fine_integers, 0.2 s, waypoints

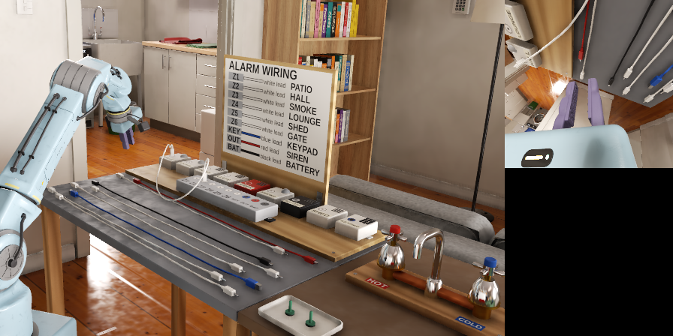R 734 62 924, 34 -2 -94, -93 12 -34, 17. Base. Camera -759 -726 1344, 93 25 -28, 27 -96 4
73433,6189,92432,-19086,21547,-3579,1695,0,0,0

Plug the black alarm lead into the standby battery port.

73255,9734,91511,-17052,22131,-676,1695,0,0,-2
